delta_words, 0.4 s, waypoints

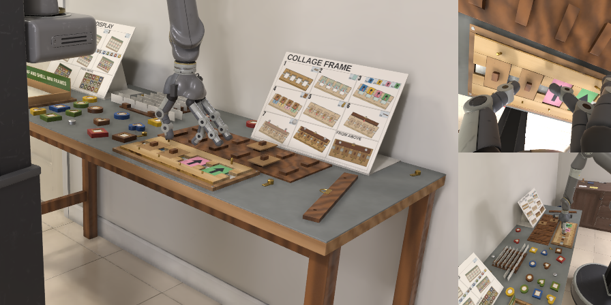R -100 473 1551, 0 100 0, 91 0 -42, 58, tips 0 -41 176, 30 124 157, 0 40 178, -30 125 157. Base. Camera 539, 2 32 95, 100 -6 0

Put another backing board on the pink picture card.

R right 66 up 2 away 30 ccw 47 open 1t500500500i500500500m500500500r500500501
